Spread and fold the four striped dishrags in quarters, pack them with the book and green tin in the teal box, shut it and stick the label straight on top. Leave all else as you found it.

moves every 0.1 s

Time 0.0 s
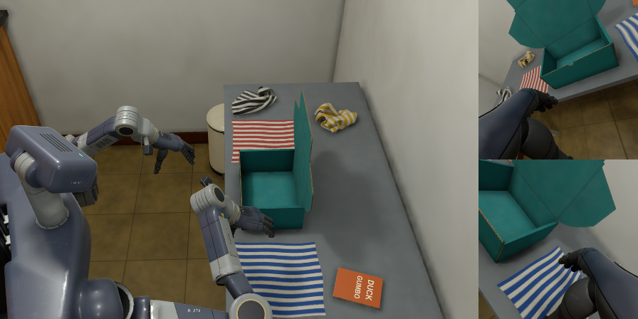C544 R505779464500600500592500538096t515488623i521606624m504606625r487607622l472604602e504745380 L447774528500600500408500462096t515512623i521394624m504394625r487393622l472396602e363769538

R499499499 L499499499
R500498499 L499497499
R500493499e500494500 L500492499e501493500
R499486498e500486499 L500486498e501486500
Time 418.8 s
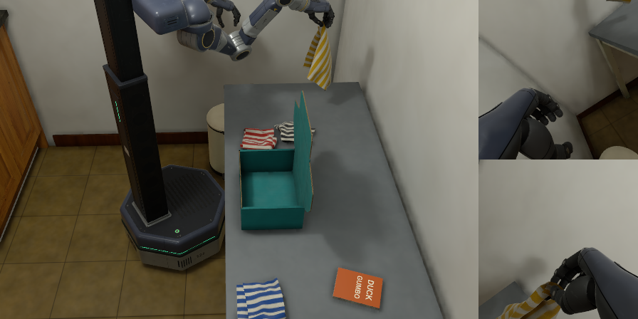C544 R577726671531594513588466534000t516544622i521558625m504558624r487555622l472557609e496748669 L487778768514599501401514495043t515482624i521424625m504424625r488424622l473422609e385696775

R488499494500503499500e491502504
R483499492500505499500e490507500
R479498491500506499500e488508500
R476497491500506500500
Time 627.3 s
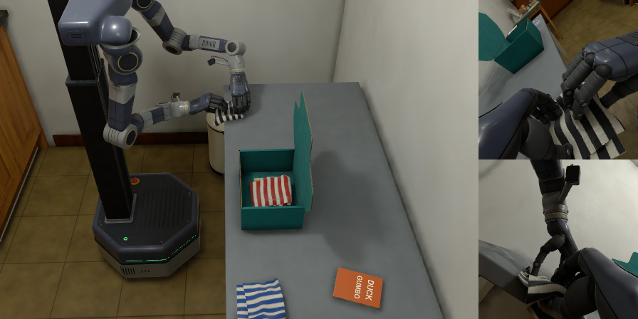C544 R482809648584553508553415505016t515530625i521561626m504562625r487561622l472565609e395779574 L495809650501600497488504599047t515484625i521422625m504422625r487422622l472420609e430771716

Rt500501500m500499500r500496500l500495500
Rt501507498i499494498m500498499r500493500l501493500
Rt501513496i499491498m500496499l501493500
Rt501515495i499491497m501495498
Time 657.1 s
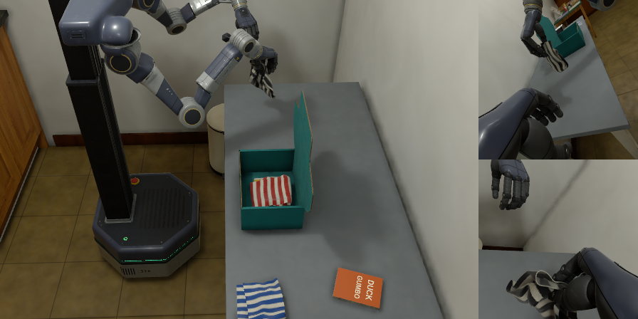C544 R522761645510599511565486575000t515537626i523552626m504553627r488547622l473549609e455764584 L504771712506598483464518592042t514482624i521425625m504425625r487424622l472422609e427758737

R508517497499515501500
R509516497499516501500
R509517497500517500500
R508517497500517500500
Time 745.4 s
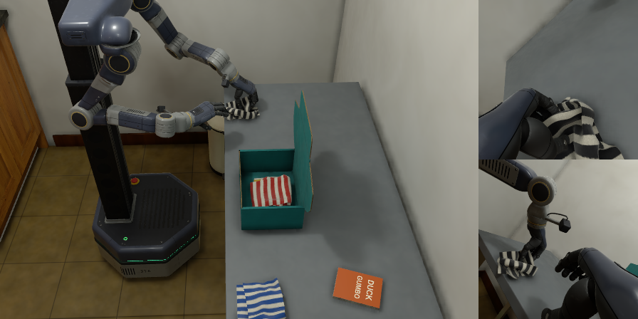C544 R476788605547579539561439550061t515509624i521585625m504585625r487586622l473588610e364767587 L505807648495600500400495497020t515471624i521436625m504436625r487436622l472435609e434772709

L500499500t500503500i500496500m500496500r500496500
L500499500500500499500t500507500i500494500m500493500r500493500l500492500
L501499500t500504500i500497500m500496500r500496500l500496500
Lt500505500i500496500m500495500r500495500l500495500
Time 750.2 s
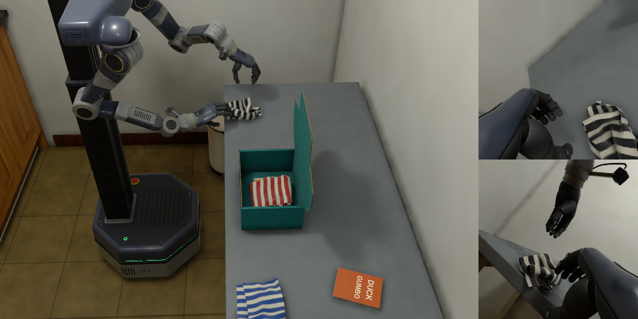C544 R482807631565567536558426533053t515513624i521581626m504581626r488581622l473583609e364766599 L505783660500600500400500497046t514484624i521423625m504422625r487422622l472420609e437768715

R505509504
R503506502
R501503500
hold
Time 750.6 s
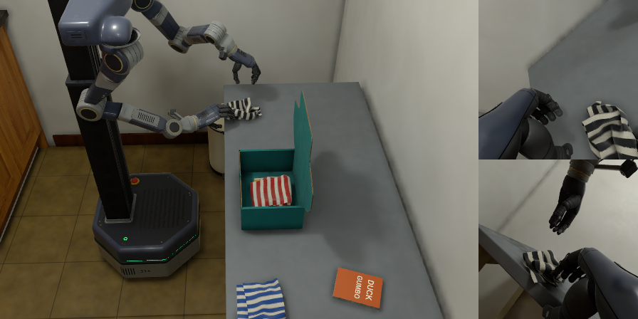C544 R484811633564567537558426533053t515513624i521581626m504581626r488581622l473583609e366767600 L505783660500600500400500497046t514484624i521423625m504422625r487422622l472420609e437768715

hold
R499501500
R499504500
R500506499500500499500
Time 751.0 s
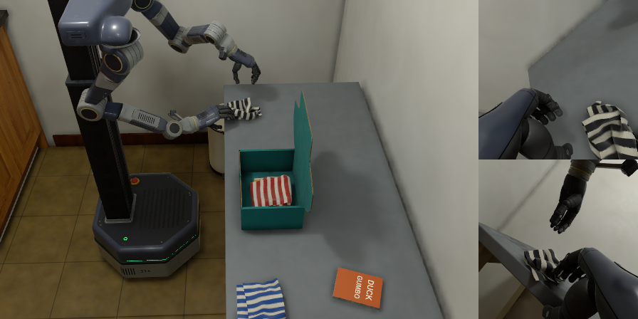C544 R484812633565567537558426533053t515513624i521581626m504581626r488581622l473583609e367767600 L505783660500600500400500497046t514484624i521423625m504422625r487422622l472420609e437768715

R500507499
R499507499
R499507499500501500500
R499506499
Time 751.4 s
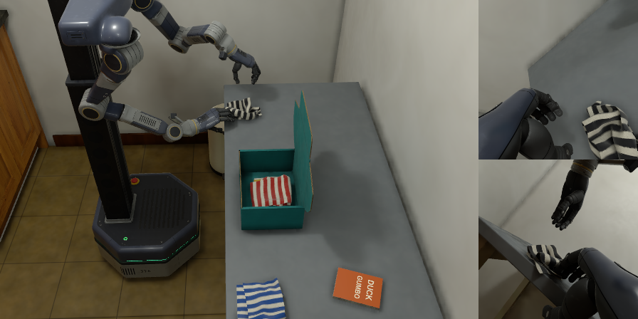C544 R484815632565567536558425533053t515513624i521581626m504581626r488581622l473583609e368768601 L505783660500600500400500497046t514484624i521423625m504422625r487422622l472420609e437768715

R499505499
hold
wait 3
R499500500
R499501500
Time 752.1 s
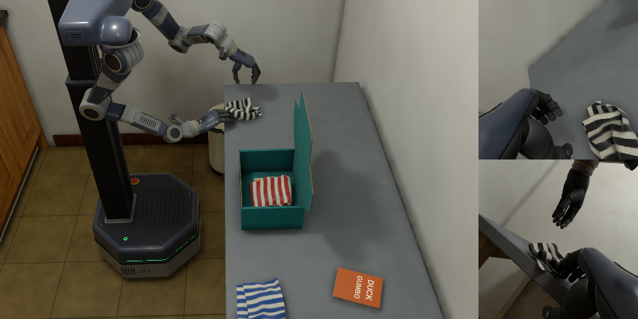C544 R484816632565567536558425533053t515513624i521581626m504581626r488581622l473583609e369768602 L505783660500600500400500497046t514484624i521423625m504422625r487422622l472420609e437768715

hold
R500501500
R499502500e501502496
R498502500
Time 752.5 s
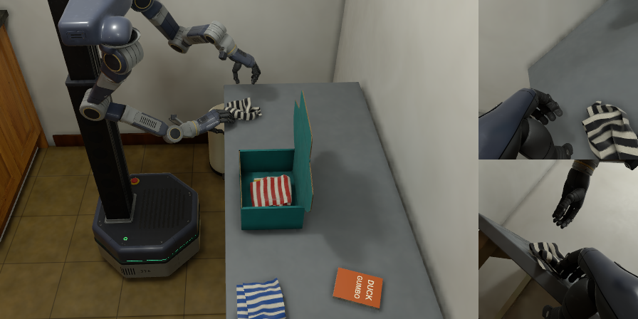C544 R484817632565566536558425533054t515513624i521581625m504581626r488581622l473583609e369768601 L505783660500600500400500497046t514484624i521423625m504422625r487422622l472420609e437768715

R497502500
R496502500i499498500
R495502499m500498499
R494502499i500497500
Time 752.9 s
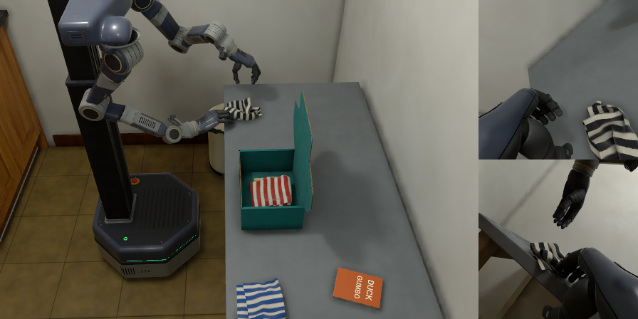C544 R483817632566566536558425533055t515513624i521583626m504583626r488581622l473583609e368768601 L505783660500600500400500497046t514484624i521423625m504422625r487422622l472420609e437768715

R494501500i500496499m501497499
R495501500m501496500
R495502500i500495500
R495502500e497499497
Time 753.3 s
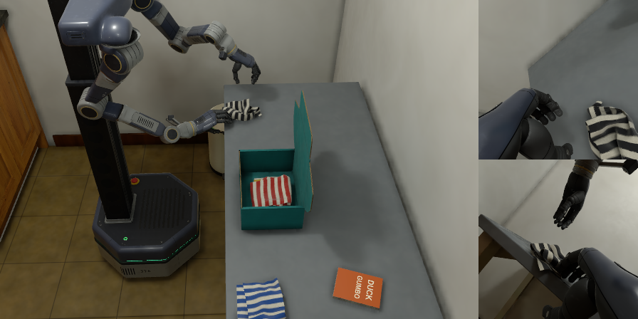C544 R481817632566566536558425533054t515513624i521582625m504582625r488581622l473583609e367767602 L505783660500600500400500497046t514484624i521423625m504422625r487422622l472420609e437768715

R494502500i500495500m500496500
R494502500
R495502499i501494500m500495499
R496502499
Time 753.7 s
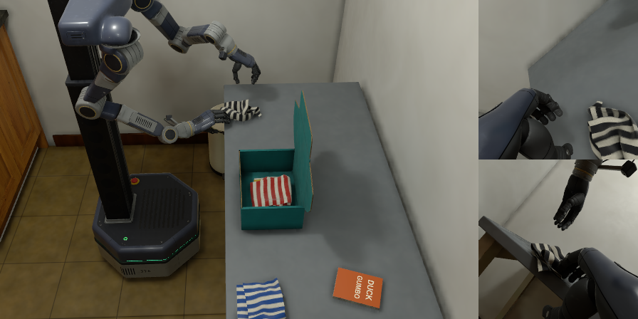C544 R479817632566566536558425532054t515513624i521581625m504582625r488581622l473583609e365766601 L505783660500600500400500497046t514484624i521423625m504422625r487422622l472420609e437768715

hold
hold
Ri500494500m499496500
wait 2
R499501500i499494499
R499501500500500502500t500503500i499497500m500495500r500497500l500497500
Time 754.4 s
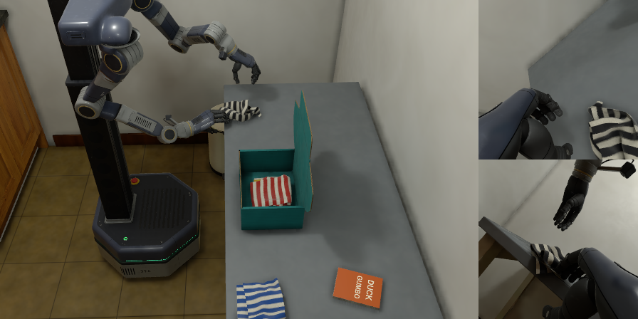C544 R479817632566566536558425532052t515513624i521580626m503580625r488581622l473583609e365766601 L505783660500600500400500497046t514484624i521423625m504422625r487422622l472420609e437768715

R499502500t500505500i500497500m501498500r500493500l500494500
Rt500503500i500496500m501496500r500497500l500498500
R498502500499500501500i500499500m501499500r500495500l500496500
R499500501t500505499i500496499m500497499l500497500
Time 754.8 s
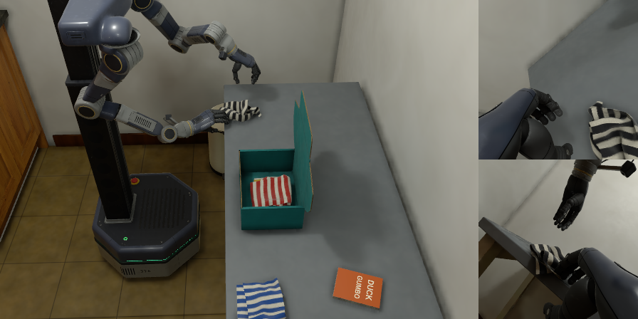C544 R479816632565567536558426532048t515516624i521580626m504580626r488576622l473579609e365766601 L505783660500600500400500497046t514484624i521423625m504422625r487422622l472420609e437768715

Rt500502500i500496500m500496500l500498500
R499499502t500504500i500491500m500491500r500495500l500496500
R499498501t500503500i500490500m500493500l500496500
R500498501m500491500r500495500l500496500
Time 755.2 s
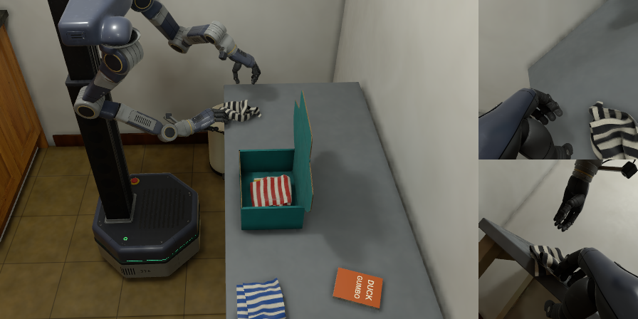C544 R479815633565567536558426533039t515521624i521574626m504575626r488570622l472574609e364766601 L505783660500600500400500497046t514484624i521423625m504422625r487422622l472420609e437768715

R500499501t500503500r500496500l500495500
R499499501t500507500i500494499m500494499r500495500l500495500
R499499501t500508500i500494499m500493499r500496500l500495500
R499499501i500495500m500493499r500495500l500495500
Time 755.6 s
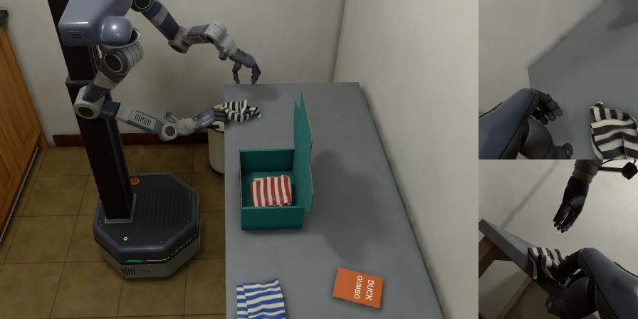C544 R479815633565567536559426533027t515527624i521569625m504570626r488565622l472568609e364766601 L505783660500600500400500497046t514484624i521423625m504422625r487422622l472420609e437768715

R499499501i500496500r500496500l500495500
R499499501t500503500i500492500m500494499r500495500l500494500
R500498501i500494500m500494500r500496500
R501498501t500503501i500494500m500494500r500494500l500494500
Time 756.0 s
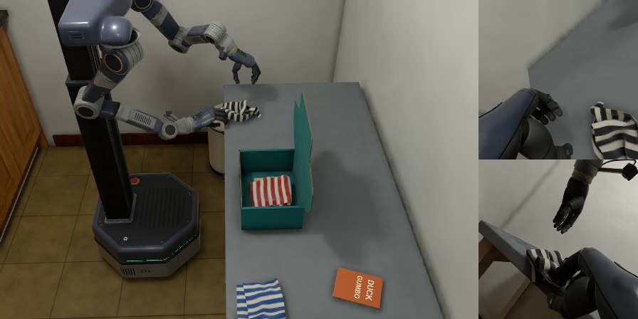C544 R479814634565567536559426533018t515531624i521563626m504565626r488559622l472561609e364765601 L505783660500600500400500497046t514484624i521423625m504422625r487422622l472420609e437768715

R501498501t500503500i500493499m500494499r500494500l500494500
R501499501t500504500i500493499m500493499r500494500l500494500
R501499501t500505500i500494500r500499499l500494500
R501499501i500495500m500495500l501494500
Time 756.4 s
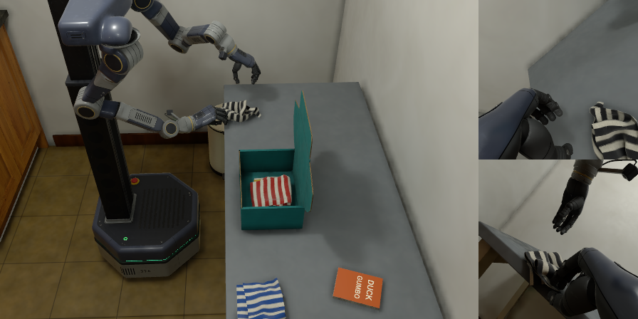C544 R480812634565567536559426533007t516535624i521557626m504559626r487553622l472554610e364766601 L505783660500600500400500497046t514484624i521423625m504422625r487422622l472420609e437768715

Rt499505500i500494500m500494500
Rt499505500i500494500m500494500
Rt500506500i500493499m500493500
Rt500507500i500493498m501499499
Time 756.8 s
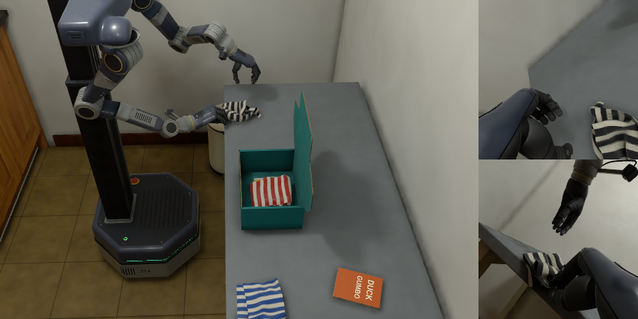C544 R480812634565567536558426533000t515538625i522552626m503555627r487555621l473549610e364766600 L505783660500600500400500497046t514484624i521423625m504422625r487422622l472420609e437768715

R500502500t500508499
Rt501510497i499494498m501494498
Rt501517494i498489496m500490497
Rt502523491i498486494m500488496r500499500
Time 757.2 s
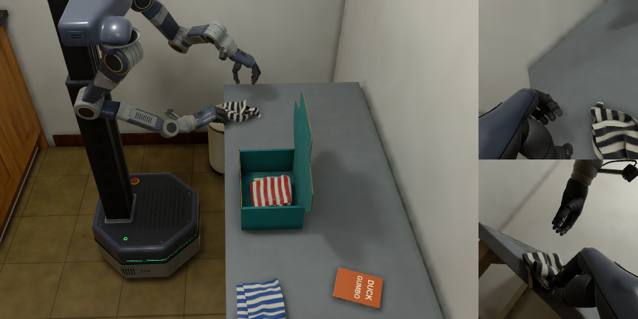C544 R481812634565567536558426533000t514540626i522550626m504555627r487555621l473549610e364766600 L505783660500600500400500497046t514484624i521423625m504422625r487422622l472420609e437768715

hold
R499502499500500501500i497488495m501490496
R499500499t504516494r500499500
R499497499i495490496
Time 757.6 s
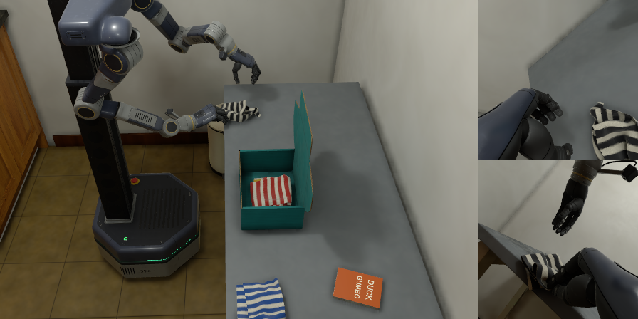C544 R481811634564567536559426533000t512547624i524548625m503553627r487554621l473549610e364766600 L505783660500600500400500497046t514484624i521423625m504422625r487422622l472420609e437768715

R499492498r500499500
R499488498
R500486498r500499500
R500486497
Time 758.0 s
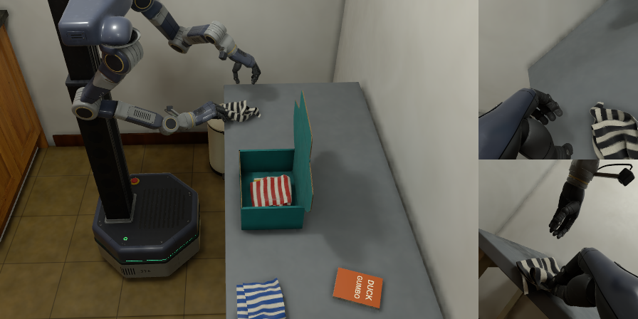C544 R481807634564568536559426533000t512546624i522549625m503553627r488553621l473549610e363765598 L505783660500600500400500497046t514484624i521423625m504422625r487422622l472420609e437768715

R501487497r500499500
R502487496
R503487496r500499500e500502489
R503488497
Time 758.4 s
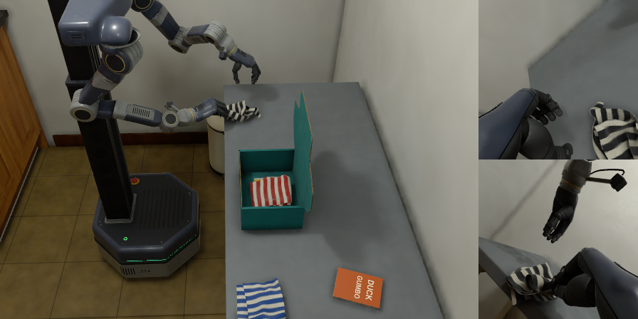C544 R482801632564568536559426533000t512546624i522549625m503553627r487552621l473549610e362765595 L505783660500600500400500497046t514484624i521423625m504422625r487422622l472420609e437768715

R503488497r500499500
R504489496
R503491497r500499500
R501494498
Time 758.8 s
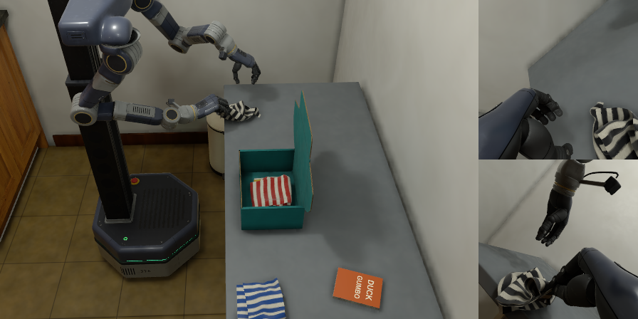C544 R484797631564568536559426533000t512546624i522549625m503553627r487551621l473549610e362766592 L505783660500600500400500497046t514484624i521423625m504422625r487422622l472420609e437768715

Rr500499500
hold
Rr500499499
hold
R500499500 L500500501500501500500
R501496499500499500500 L500499503500503499500
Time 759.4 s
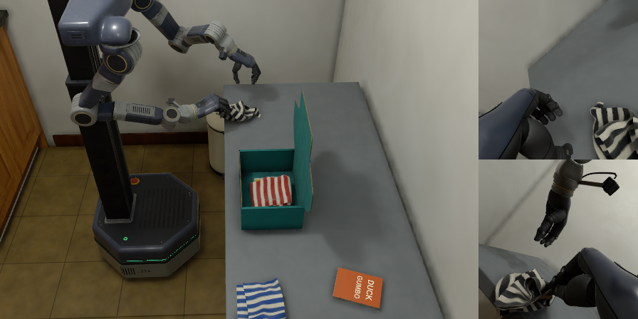C544 R484796631564568536559426533000t512546624i522549625m503553627r488549620l473549610e362766591 L505783660500600500400500498046t514484624i521423625m504422625r487422622l472420609e437768715

R503493498500498500500 L500499506500505499500
R504490498500497501500 L500499509500508499500
R506487498499496501500 L501498513500510499500t501499500i500501500m500501500
R508484498499496501500 L501497515500511499500
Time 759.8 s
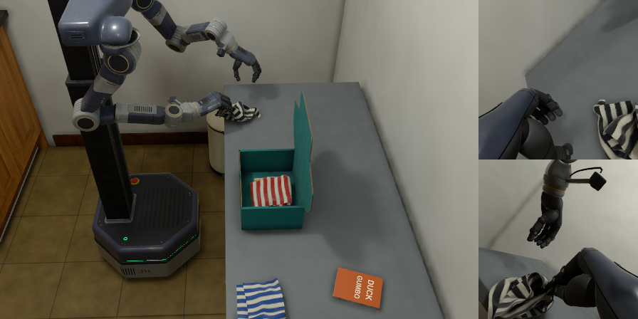C544 R486792630562569539558427536000t512546624i522549625m503553627r488549620l473549610e365768586 L506782664502600500400502509046t515484624i521423625m504423625r487422622l472420609e433769718

R509481498499495501500 L501498517500513499500t501498500r500501500l501501500
R511479498498495502500 L501498520500514498500t500493500i500503500m500501500
R512478498498495503500 L501497521499515498500t500499500i500501500r500502500l500502500
R513477499498495503500 L501496521499515499500t500495500i500503500m500502500l500501500
